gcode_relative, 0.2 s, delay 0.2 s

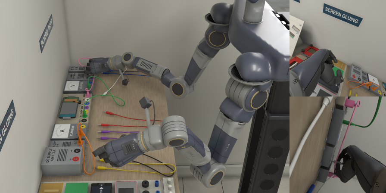R 641 -520 54, 55 -73 -42, 82 57 8, 0, tips 16 37 106, 19 57 108, 7 45 63, -10 43 57, -22 41 51. L 514 295 243, 50 -63 -59, -78 -62 0, 14, tips 17 -27 106, 17 -68 108, 6 -44 74, -10 -40 66, -21 -39 60. Base. Camera 430 1170 999, -3 -83 -55, -100 3 1

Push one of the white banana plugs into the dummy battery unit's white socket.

T1 G91 G1 X-0.8 Y-1.1 Z-6.8
T2 G91 G1 X0.0 Y0.0 Z0.0 A0.0 B0.0 C0.0 S14.4
